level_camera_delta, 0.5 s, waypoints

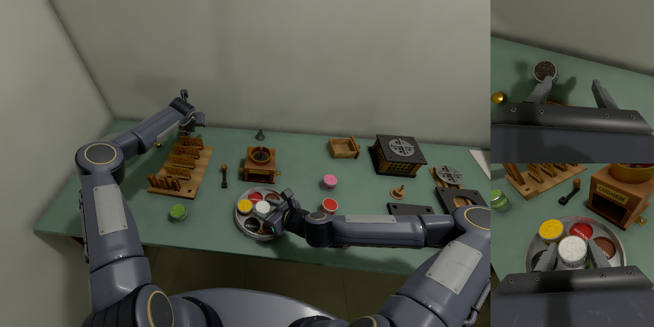R 60 671 380, -55 57 60, 74 0 68, 55. L -216 634 757, -3 79 62, 100 0 5, 72. Base. Head 7 49. Camera 719, 0 76 65, 100 0 0

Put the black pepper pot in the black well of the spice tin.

R500500500500501500502 L465500499 B500500499
